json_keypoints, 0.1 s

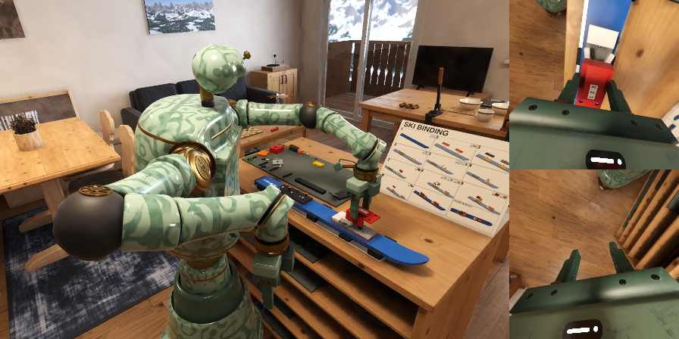R 282 -372 129, 0 0 -100, 17 98 0, 54. L 531 -19 104, -1 0 -100, 72 70 -1, 49. Base. Camera 321 -848 653, -12 89 -44, 99 11 -4
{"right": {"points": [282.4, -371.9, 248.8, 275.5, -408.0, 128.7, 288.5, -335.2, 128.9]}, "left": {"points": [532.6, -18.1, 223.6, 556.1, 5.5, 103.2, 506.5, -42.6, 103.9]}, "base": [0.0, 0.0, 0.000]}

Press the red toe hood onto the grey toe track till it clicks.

{"right": {"points": [282.4, -371.9, 248.8, 275.6, -408.0, 128.8, 288.5, -335.2, 128.9]}, "left": {"points": [532.0, -18.6, 218.1, 551.9, 1.5, 97.8, 509.5, -39.6, 98.4]}, "base": [-0.1, 0.0, 0.000]}
